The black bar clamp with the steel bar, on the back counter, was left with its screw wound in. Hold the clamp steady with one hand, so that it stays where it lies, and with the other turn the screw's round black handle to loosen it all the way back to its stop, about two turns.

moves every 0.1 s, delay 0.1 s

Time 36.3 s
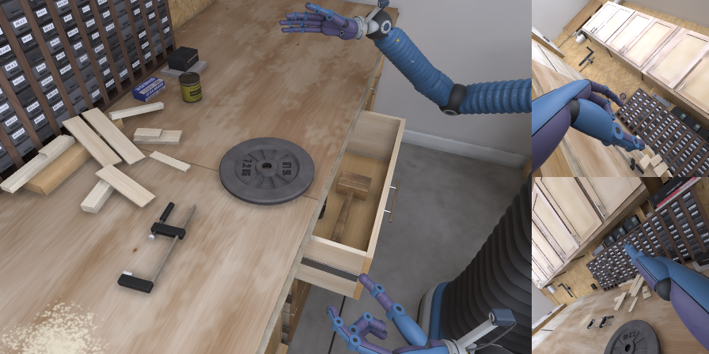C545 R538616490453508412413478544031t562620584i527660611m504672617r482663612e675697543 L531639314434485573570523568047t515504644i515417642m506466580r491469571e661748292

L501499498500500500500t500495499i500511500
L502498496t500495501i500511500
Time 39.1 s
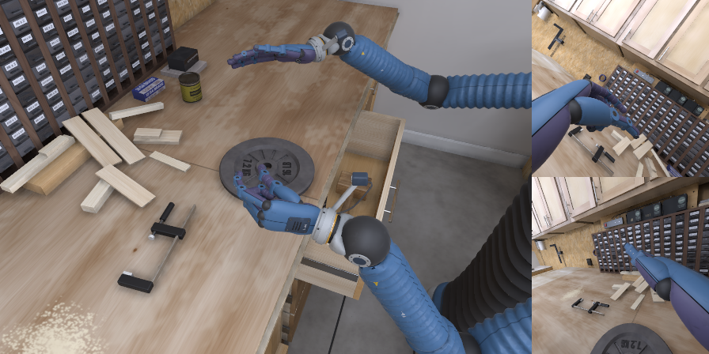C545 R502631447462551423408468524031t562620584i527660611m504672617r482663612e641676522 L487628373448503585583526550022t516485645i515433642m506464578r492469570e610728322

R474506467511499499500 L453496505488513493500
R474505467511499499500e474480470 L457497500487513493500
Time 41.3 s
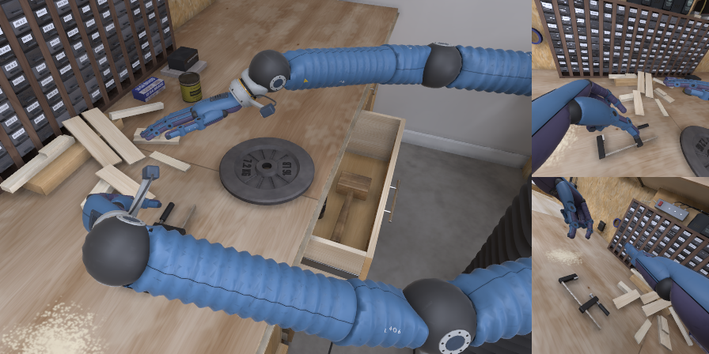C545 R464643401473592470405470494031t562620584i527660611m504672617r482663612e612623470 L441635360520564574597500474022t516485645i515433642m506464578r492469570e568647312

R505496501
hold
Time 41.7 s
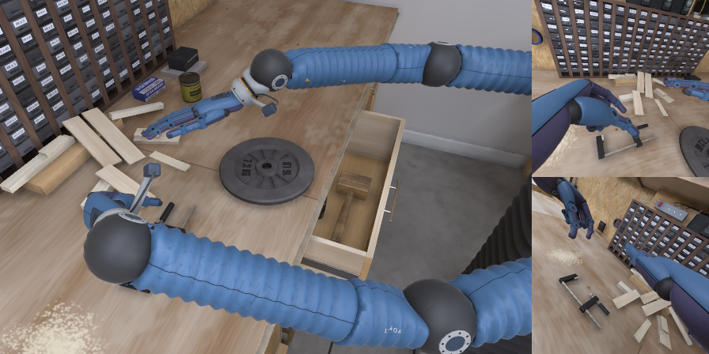C545 R464643401473592470405470494031t562620584i527660611m504672617r482663612e612623471 L441635360520564574597500474022t516485645i515433642m506464578r492469570e568647312

R502499501 L502499500
R502504501e498505489 L502503501e497500508
R502511501e497510491 L502511501e496509510
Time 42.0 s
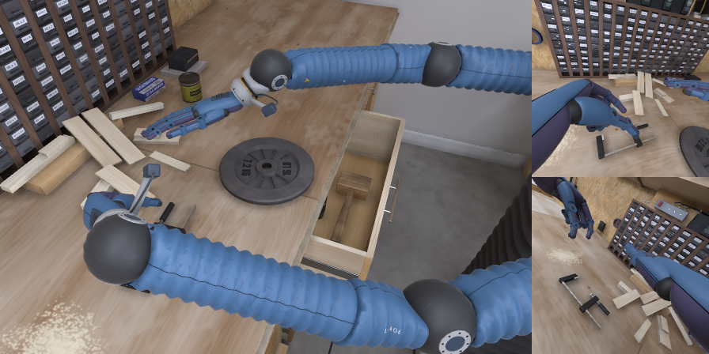C545 R464643401473592470405470494031t562620584i527660611m504672617r482663612e612623471 L441635360520564574597500474022t516485645i515433642m506464578r492469570e568648312

R502519502e496516493 L502520502499500499500e496518511
R502524502500500499500e496520495 L501525501e495522509
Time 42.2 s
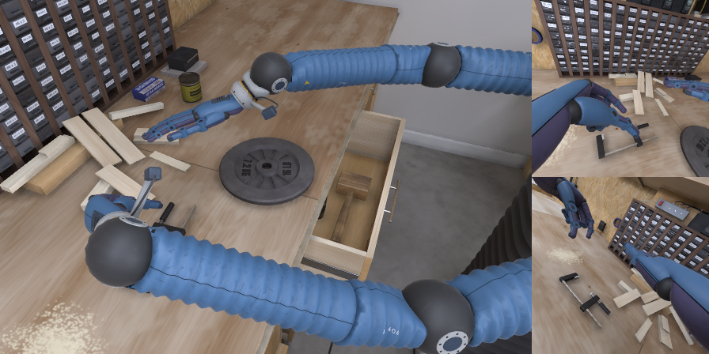C545 R464646401473592471405470494031t562620584i527660611m504672617r482663612e612626472 L441639360520564574597500474022t516485645i515433642m506464578r492469570e567653314

R502524501e495522495 L501523501e495524507
R502521500e495523496 L502521500e495525506
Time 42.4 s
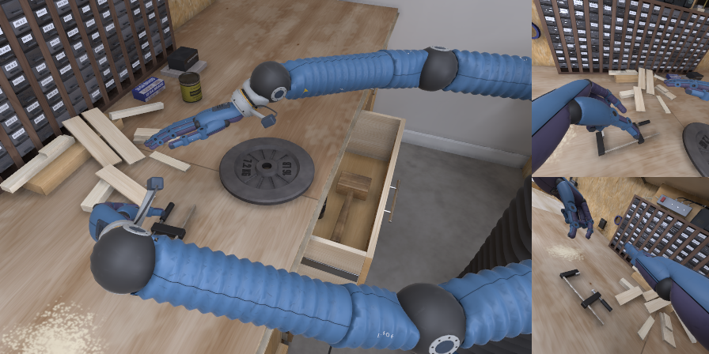C545 R464653402474592470404471494031t562620584i527660611m504672617r482663612e611630473 L441645360521565574597499474022t516485645i515433642m506464578r492469570e567659314

R503518500e495523496 L503517500e495523506
R503516500e495521496 L503516501e495521505
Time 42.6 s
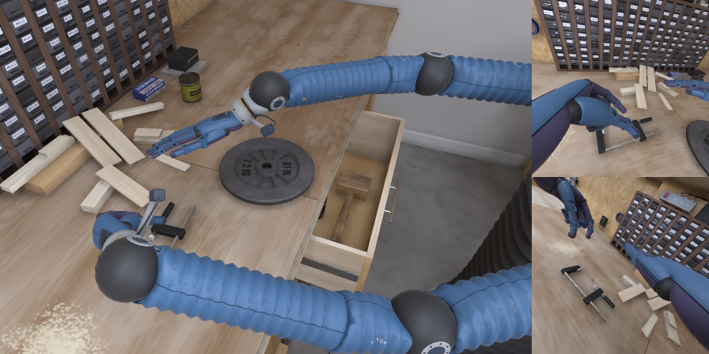C545 R464658402474592471405471494031t562620584i527660611m504672617r482663612e611635475 L441650360521565574597499474022t516485645i515433642m506464578r492469570e566666315

R503517500e495521496 L502516501e495521505
R502520501e494524496 L502519501e495523505
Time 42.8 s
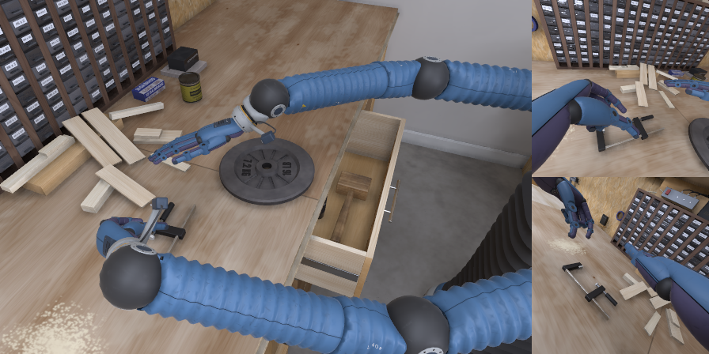C545 R464662402474592471405471494031t562620584i527660611m504672617r482663612e610638476 L441654360520565574597499474022t516485645i515433642m506464578r492469570e565671315

R501518501e494524496 L502519501e495522505
R502515501e494522496 L502516501e495520504
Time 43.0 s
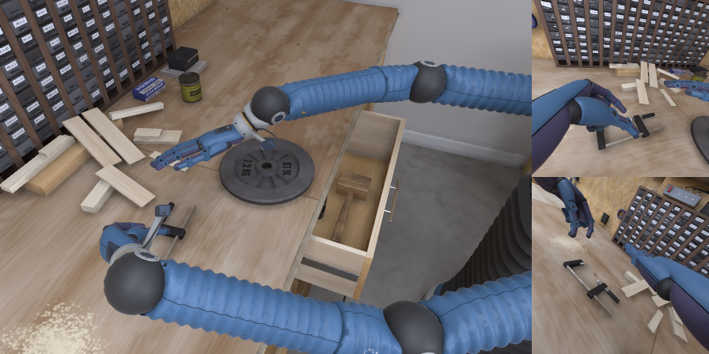C545 R464667402474592471405471494031t562620584i527660611m504672617r482663612e609642477 L441659360521565574597499474022t516485645i515433642m506464578r492469570e565677316

R503515501e495521497 L502515500e495520504
R503515500e494521497 L502516500e495521504
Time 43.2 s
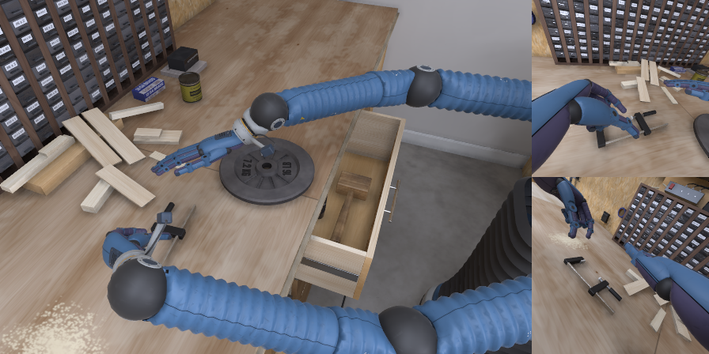C545 R464671402474592471405471494031t562620584i527660611m504672617r482663612e609646479 L441663360520565574597499474022t516485645i515433642m506464578r492469570e564682316

R502516500e494522497 L502515501e494522504
R502516500e494523498 L502514500e494523504
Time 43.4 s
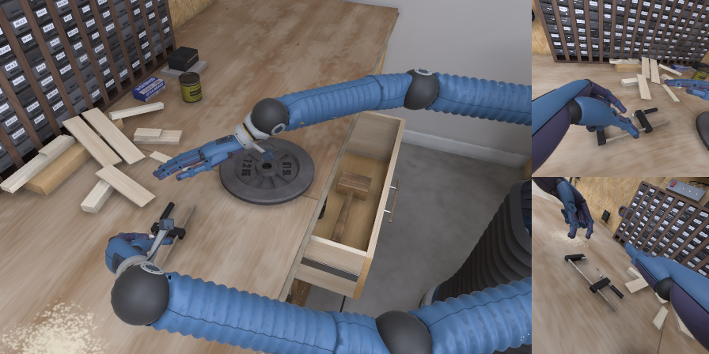C545 R464674402474592471405471494031t562620584i527660611m504672617r482663612e608650480 L441667360520565574597499474022t516485645i515433642m506464578r492469570e563688316

R502514501e494523499 L503514500e494524505
R503510500e494520499 L503510500e493522505
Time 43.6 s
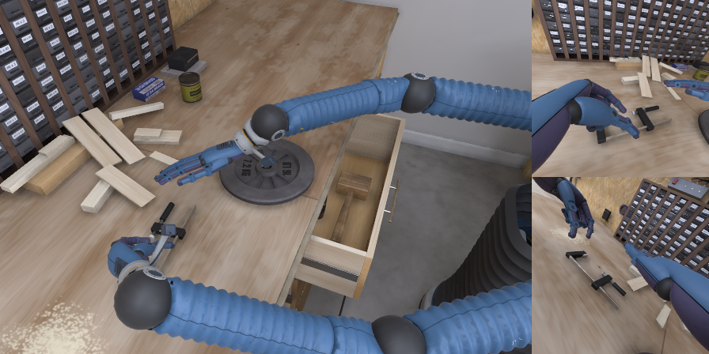C545 R464679402474592471405471494031t562620584i527660611m504672617r482663612e607654482 L441671360520565574597499474022t516485645i515433642m506464578r492469570e562694317

R503503501500500501500e495514498 L503502500e493515505
R503496500 L503496500501500501500e496505504
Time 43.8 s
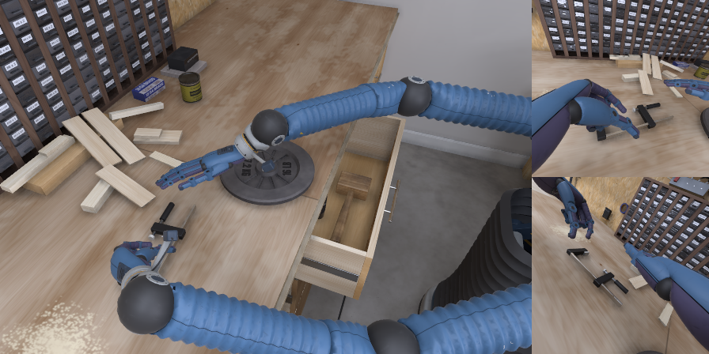C545 R464681402474592471405471494031t562620584i527660611m504672617r482663612e606656484 L441673360520565574597499474022t516485645i515433642m506464578r492469570e561698317

Le498497503
L503494500
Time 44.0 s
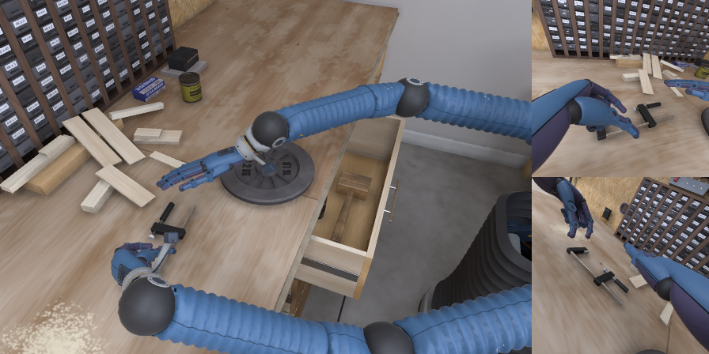C545 R464680402473592471405470494031t562620584i527660611m504672617r482663612e606654484 L441672360520564574597500474022t516485645i515433642m506464578r492469570e560698318

hold
hold
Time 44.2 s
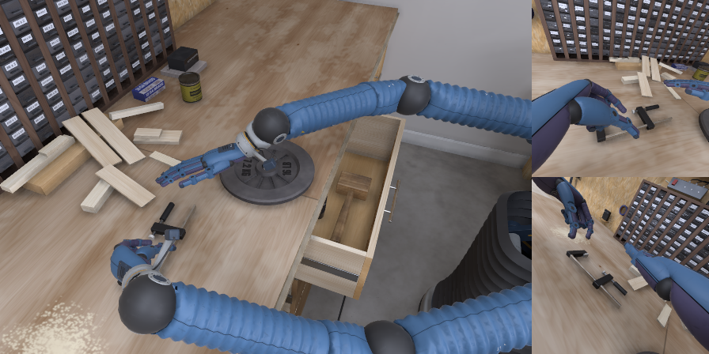C545 R465679401473592471405470494031t562620584i527660611m504672617r482663612e606655483 L442671360520564574597500474022t516485645i515433642m506464578r492469570e561698318

R501500501
Le500496496
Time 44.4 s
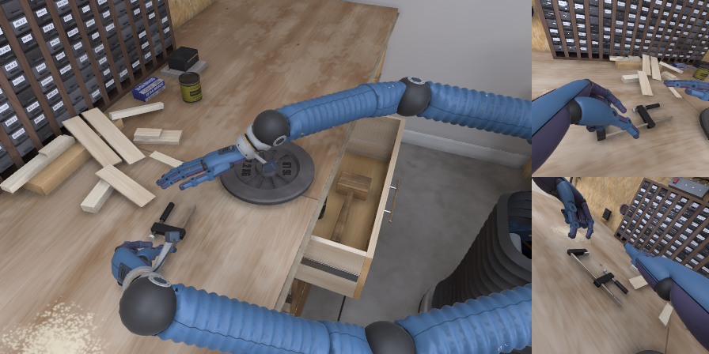C545 R464680401473592471405470494031t562620584i527660611m504672617r482663612e606655483 L441672360520564574597500474022t516485645i515433642m506464578r492469570e561698318

L503497500e501494486
Le502491478
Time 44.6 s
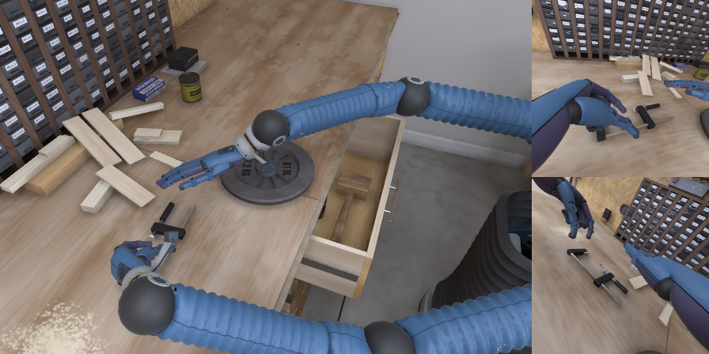C545 R464680402473592471405470494031t562620584i527660611m504672617r482663612e606655484 L441672360520564574597500474022t516485645i515433642m506464578r492469570e561698315

Le503489477
L501499500500500500500e503488479
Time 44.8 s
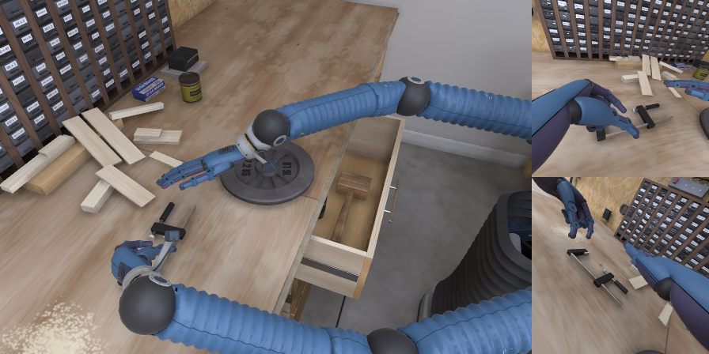C545 R465680401473592471405470494031t562620584i527660611m504672617r482663612e606655484 L442672360520564574596500474022t516485645i515433642m506464578r492469570e562696309

Le502487481
Le503487482
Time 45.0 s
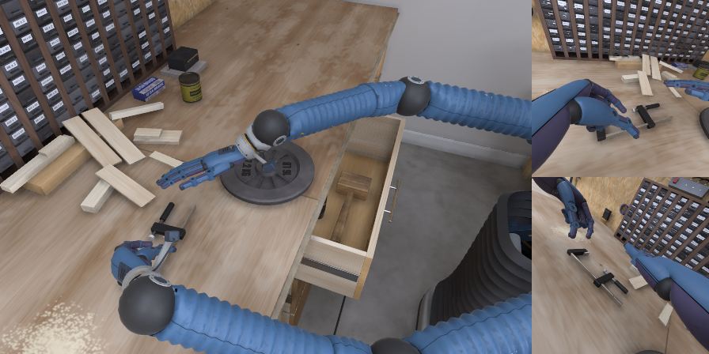C545 R465680402473592471405470494031t562620584i527660611m504672617r482663612e606655484 L442672360520564574596500474022t516485645i515433642m506464578r492469570e563693304

L502497501e503485483
Le502484485
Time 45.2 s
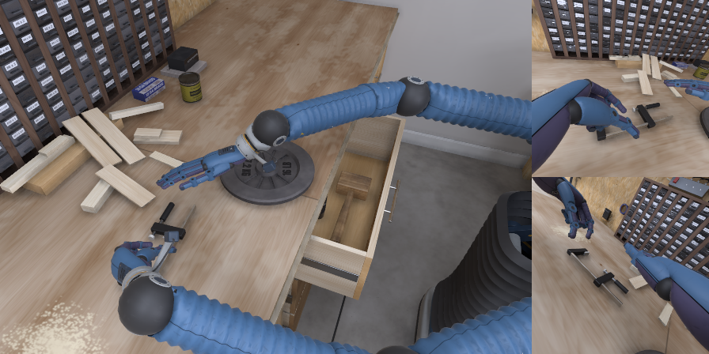C545 R464680402473592471405470494031t562620584i527660611m504672617r482663612e606655484 L441672360520564574596500474022t516485645i515433642m506464578r492469570e564690300

Le502485487
Le502484488
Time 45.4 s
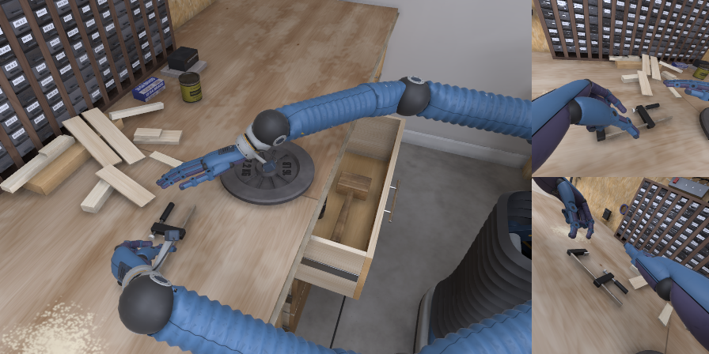C545 R465680401473592471405470494031t562620584i527660611m504672617r482663612e606655484 L442672360520564574596500474022t516485645i515433642m506464578r492469570e565687295

L501498500e502484490
Le501488495
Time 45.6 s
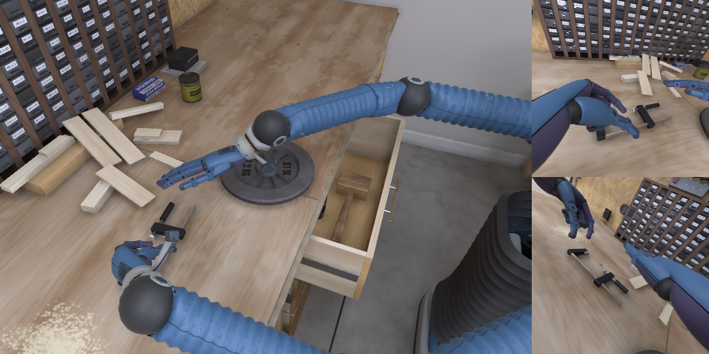C545 R465680401473592471405470494031t562620584i527660611m504672617r482663612e606655484 L442672360520564574596500474022t516485645i515433642m506464578r492469570e566684292

hold
hold
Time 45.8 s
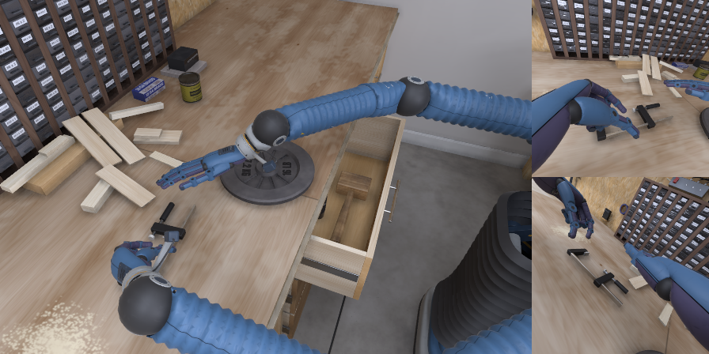C545 R465680401473592471405470494031t562620584i527660611m504672617r482663612e606655484 L442672360520564574597500474022t516485645i515433642m506464578r492469570e566682291

hold
R498506501 L499512506i500502500m500502502
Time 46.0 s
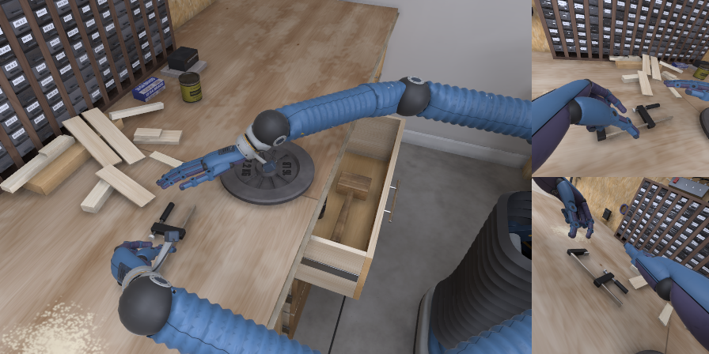C545 R465680402473592471405470494031t562620584i527660611m504672617r482663612e606655484 L441672360520564574597500474022t516485645i515433642m506464578r492469570e566682291

R494514501500500501500 L496525511t499496500i500505500
R492520500 L495534514i500505500
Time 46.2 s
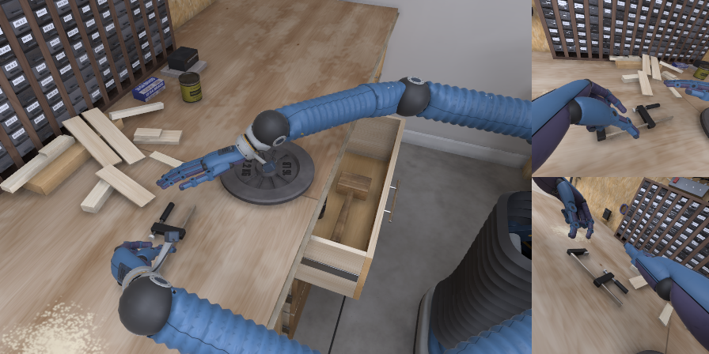C545 R464682402473592471405470494031t562620584i527660611m504672617r482663612e606657482 L441675361520564574597500474021t516485645i515434642m506465578r492469570e566685292

R492519501 L495532513500501500500i500505500
R493517501500500501500 L497529512t499496500i500505500e497511513
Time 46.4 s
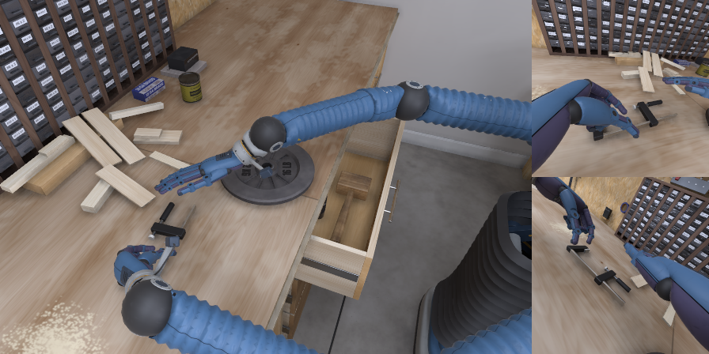C545 R461687401473592471405470494031t562620584i527660611m504672617r482663612e605660481 L439683364520564574596500474017t516484645i515438642m506465579r492469570e566688294

R494516501 L499526512i500505500
R494516501500501502500 L500521510t499496500i500506500
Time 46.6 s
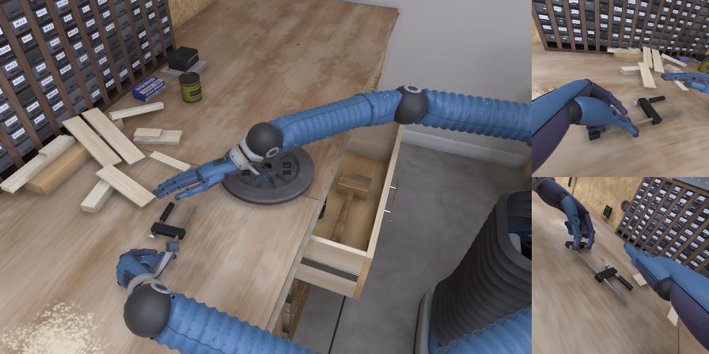C545 R459691402472591471405469493031t562620584i527660611m504672617r482663612e605662479 L438689366521564574596500473015t516483645i515441643m506465579r492469570e566690295

R494516501 L501515508t499496500i500506500
R494516501 L501509505t498496500i499506500
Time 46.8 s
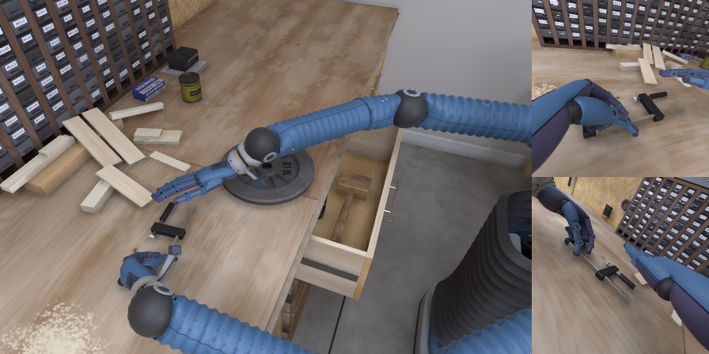C545 R458694402471591471405468494031t562620584i527660611m504672617r482663612e604664478 L438694368521564574596500473012t516481645i515444643m506465579r492469570e566692295

R495515501 L502504503t498496500i499506500
R495513501500500501500 Li500506499
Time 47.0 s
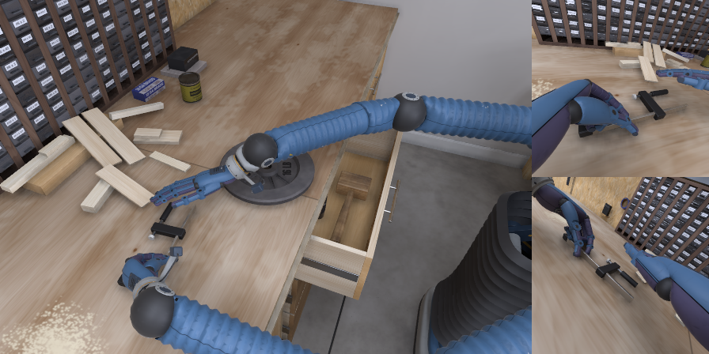C545 R456698402471591471405468494031t562620584i527660611m504672617r482663612e604666476 L438695369521564574596500473009t516480645i515447643m506465579r492469569e566693295

R495513500 Lt499496499i500507499
R496512501 L501501501i500503499
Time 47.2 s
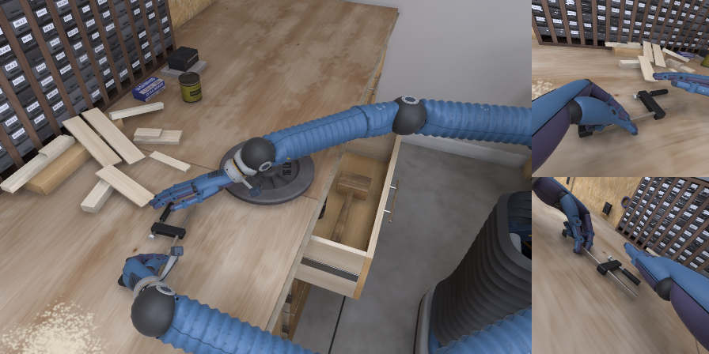C545 R455701402470591471406467494031t562620584i527660611m504672617r482663612e604668474 L438695369521565573596500473006t516479645i515451643m506465579r492469569e566693296

R497511501 Lt499496500i500501500
R497509501 Lt498495500
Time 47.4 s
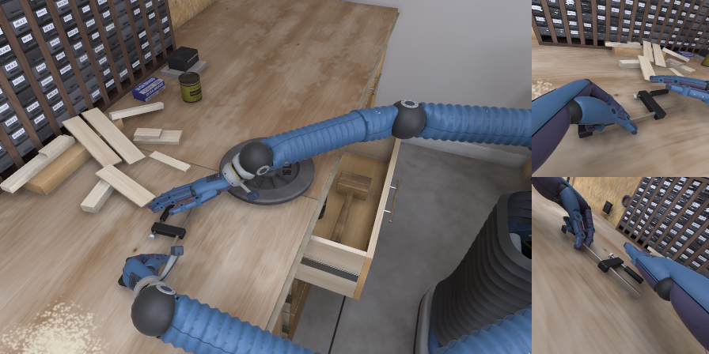C545 R453704402471591471406468494031t562620584i527660611m504672617r482663612e603670472 L438696369521565573596500473003t516476644i515452643m506465579r492469569e566693296

R498508500500500501500
R498506500 Lt499500500
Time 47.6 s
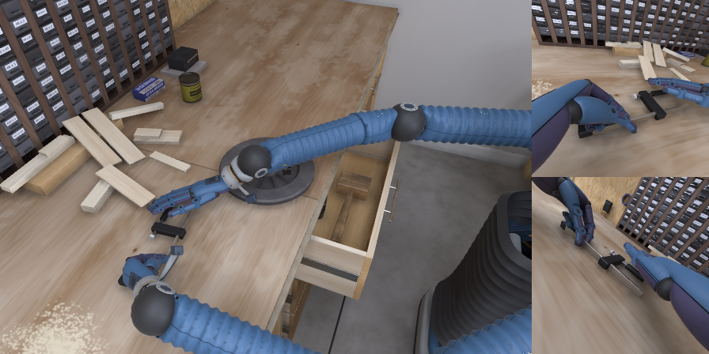C545 R452706402470591471406467494031t562620584i527660611m504672617r482663612e603671470 L438696369521565573596500473002t516475645i515451643m506465579r492469569e566693296

R499505501 L502502501t500487500i502514494m501501499r500499500
R500503501 L501506501t501472497i505526485m501500496r500499497
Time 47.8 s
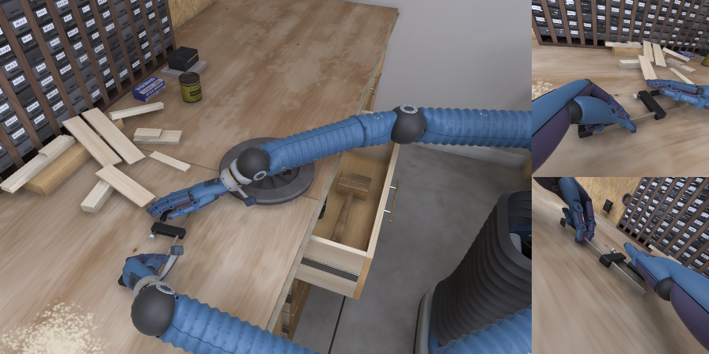C545 R451708402470591471406467494031t562620584i527660611m504672617r482663612e603672469 L438696369521565573596500473002t516475645i515452643m506465579r492469569e566693296

R500502501 L501512500t502460494i507534478r500499497
R500501500499500501500 L501518500m500500496r499499497
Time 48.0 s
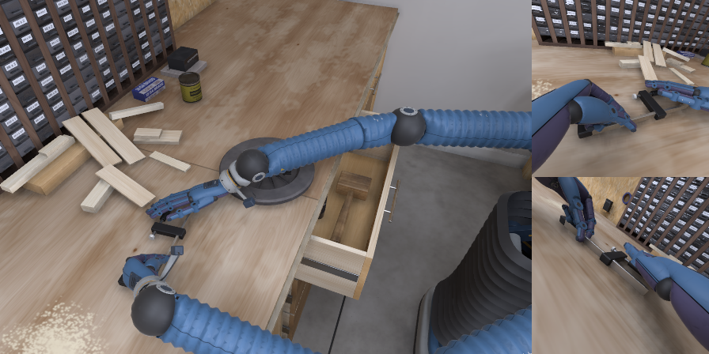C545 R451709402470591471406467494031t562620584i527660611m504672617r482663612e603672468 L438696370520565573596501473000t517473645i515455641m507465578r492467566e566693296

L500523500m500500496r499499497
L500524501t500462493m500500496r500499497
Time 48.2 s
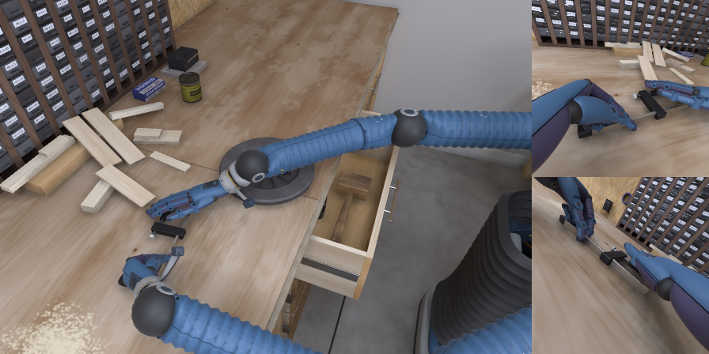C545 R451709402469590470406466494031t562620584i527660611m504672617r482663612e603673468 L438696369520565573596502472000t518472645i515455641m506464577r491466564e565693297

R500500500 L500524501m500500496r500499497
hold
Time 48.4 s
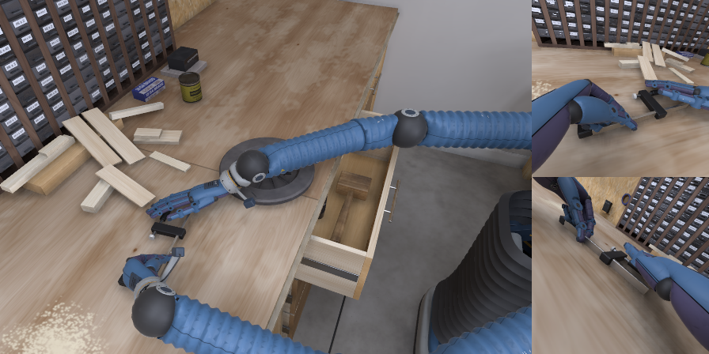C545 R451709402469590470406466495031t562620584i527660611m504672617r482663612e603673467 L438696369520565573596502472000t519472645i516455641m506464575r491465562e565693297

Li506531480m500500496r500499497
hold
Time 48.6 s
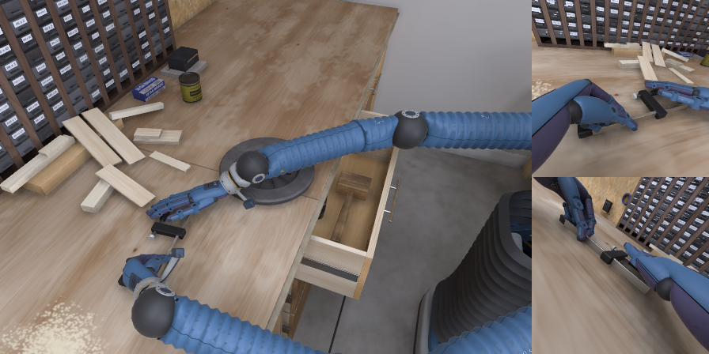C545 R451710402469590470406466494031t562620584i527660611m504672617r482663612e603674466 L438697369520565574596502472000t519473645i516455641m506464573r491464560e565694297

R502499501501500499500 Lm500500496
R503501502501499498500
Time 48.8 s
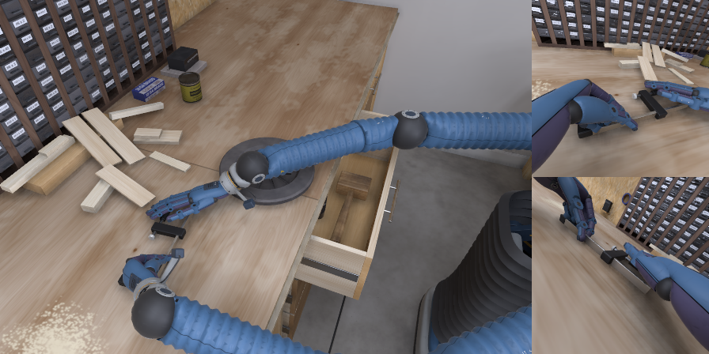C545 R451710402469590470406466494031t562620584i527660611m504672617r482663612e603674466 L438697369520564574596502472000t520473645i516455641m506464571r491463559e565694297

R506506501500499497500 Lm500499496r500501499
R509514500500499498500
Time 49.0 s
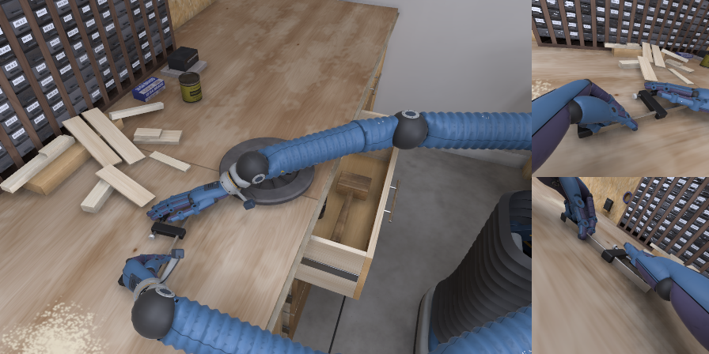C545 R452711402471591470405468493031t562620584i527660611m504672617r482663612e603674467 L438697369520564574596502472000t520473645i516455641m506464570r491463559e565694298

R511514499
R511511498500500498500r499496505
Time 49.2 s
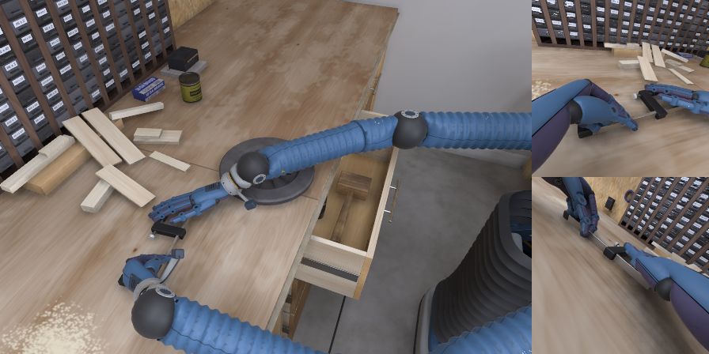C545 R453713402471591471406468493034t562620584i528664607m505675614r483669604e603675470 L438697369520564574596502472000t520473645i516455641m506463568r491463558e565694298

R511507497i499497504m500498503
R513504496i498496505m500495507r498492510
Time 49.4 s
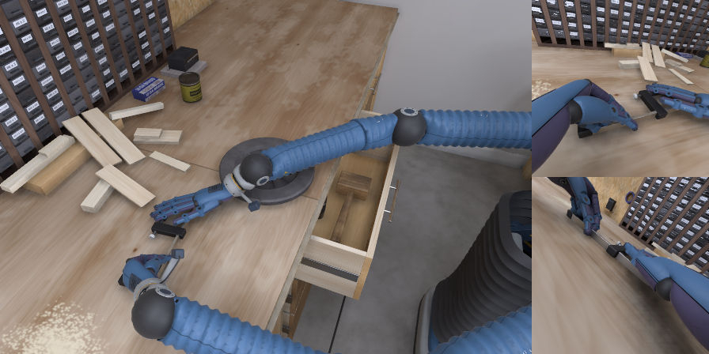C545 R455713402471591471406467492036t562620584i529664606m504677611r482671601e603675473 L438697369520564574596502472000t520473645i516455641m506463568r491463558e565694298

R516501495i497495506m500493510r498491513
R517499494i498494507m500491512r499489514
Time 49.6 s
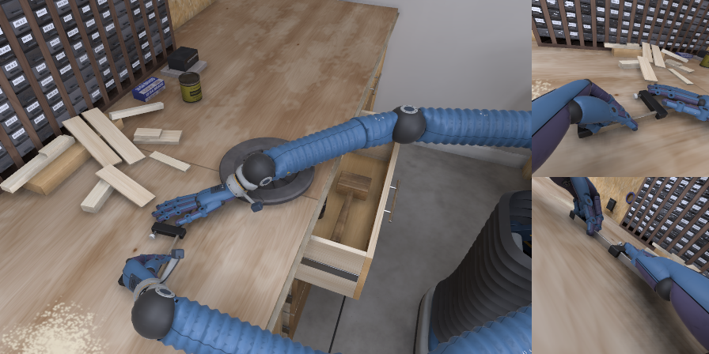C545 R457712401471591471406467492037t562620584i528664606m504679609r482671601e604674477 L438697369520564574596502472000t520473645i516455641m506463568r491463558e565694298

R517499494i499495506m500493510r499489515
R517498494i500500501m501490512r500485518
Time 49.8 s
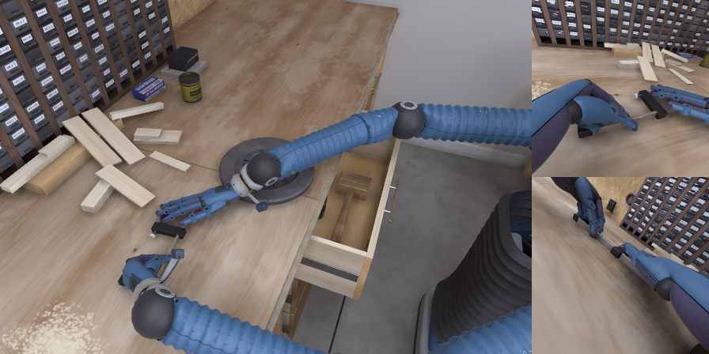C545 R460711401470591471406467493034t562620584i526660612m503679609r481671601e605673480 L438697369520564574596502472000t520473645i516455641m506463568r491463558e565694298

R516499495i501502499m501490513r500485518
R514501496i501502498m502489513r501483520
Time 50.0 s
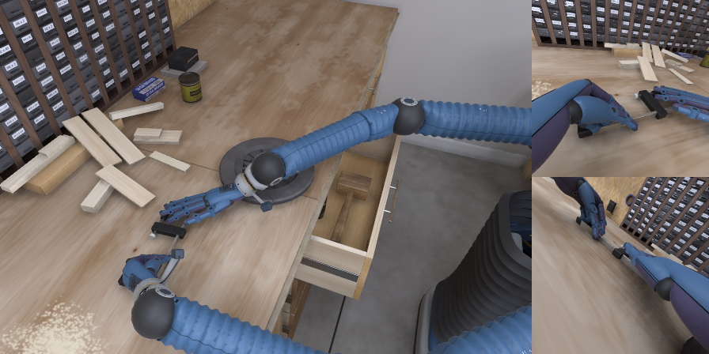C545 R463710399470591471406467493033t562620584i526660613m504676613r481669604e605671483 L438697369520564574596502472000t520473645i516455641m506463568r491463558e565694298

R509498498m500493507r500485516
R504487499m500501498r500495505
